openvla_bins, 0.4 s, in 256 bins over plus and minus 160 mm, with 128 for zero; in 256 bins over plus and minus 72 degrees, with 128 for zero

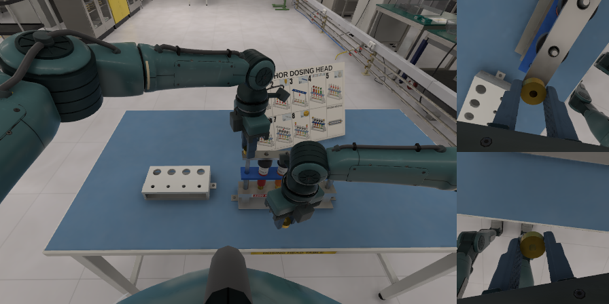R 138 167 522, -1 71 70, 94 -24 26, 27. L 51 -8 553, 1 71 71, 27 68 -68, 27. Base. Head 0 45. Camera 610, 0 -71 -70

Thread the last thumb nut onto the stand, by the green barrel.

175 70 128 128 136 136 0 128 128 128 128 128 128 1 128 128 128 128 128
